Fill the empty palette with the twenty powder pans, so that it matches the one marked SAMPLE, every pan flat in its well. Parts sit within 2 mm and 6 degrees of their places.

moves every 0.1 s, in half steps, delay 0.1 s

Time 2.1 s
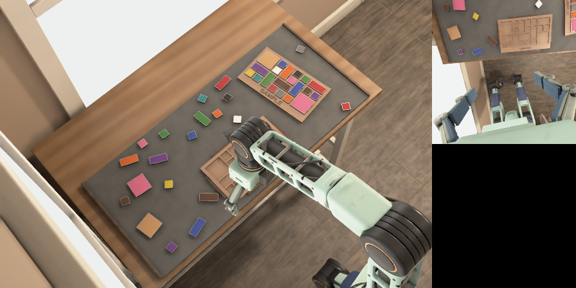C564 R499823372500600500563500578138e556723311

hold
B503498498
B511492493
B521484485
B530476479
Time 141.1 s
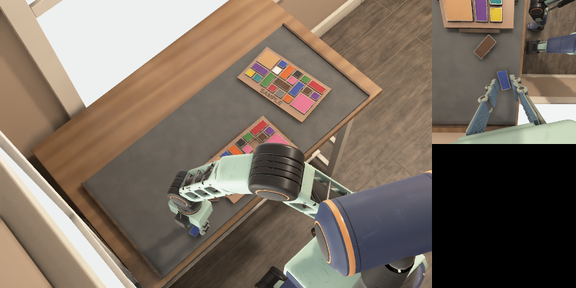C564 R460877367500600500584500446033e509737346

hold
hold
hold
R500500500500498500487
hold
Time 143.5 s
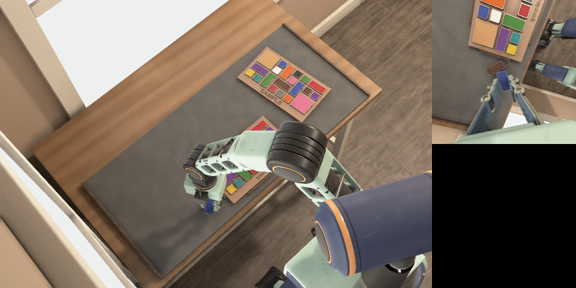C564 R471870381500600499597500476023e519732355

R542500559502466500500
R542500559500464500500
R543500561500464500500
R545500560502466498500
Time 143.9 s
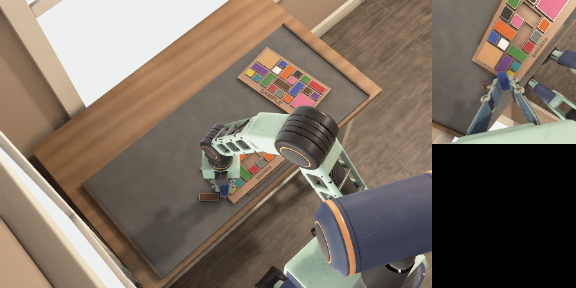C564 R481870394500600500600500503023e524731361

R545500560502466498500
R542500559500464500500
R543500561500464500500
R545500560502464500500
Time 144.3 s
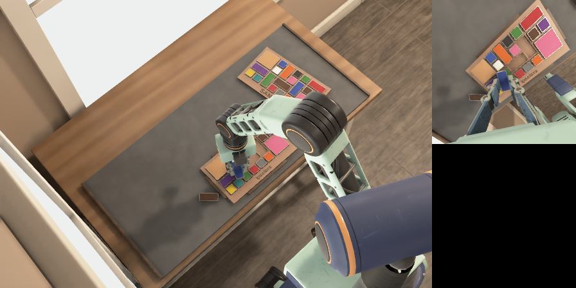C564 R491870407500600500596500529023e528731368

R545504560502464500500
R542508557502466500500
R537512552500468500500
R531514543500472500500
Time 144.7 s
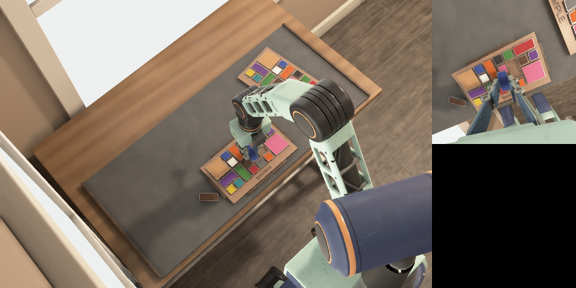C564 R500871420500600500584500554023e532732376

R520516527502482500500
R509512513502490500500
R503506504
hold
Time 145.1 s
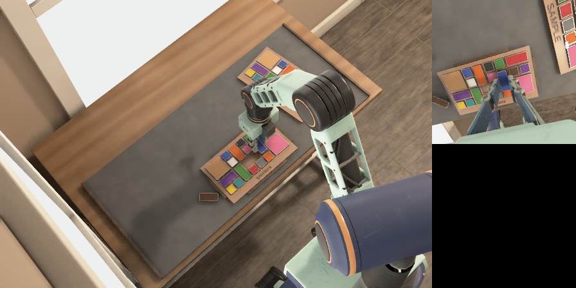C564 R505874427500600500575500566023e533734381

hold
hold
R500504500
R500508500
R500510500
